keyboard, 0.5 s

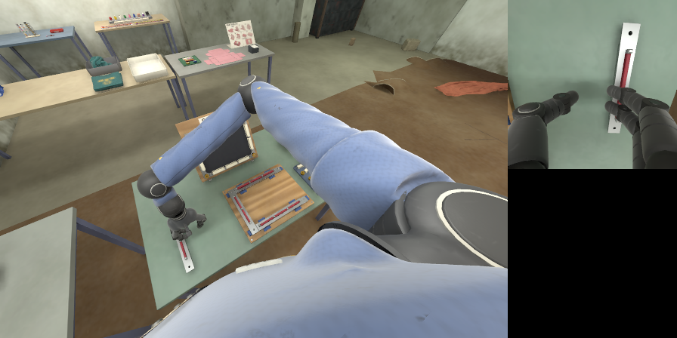R -285 786 249, -2 100 -1, -86 -2 -52, 47, tips 0 -36 177, 15 34 178, -15 34 178. Base. Camera 872, 0 80 60, 100 0 0

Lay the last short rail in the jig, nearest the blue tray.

> a58 f18 s31
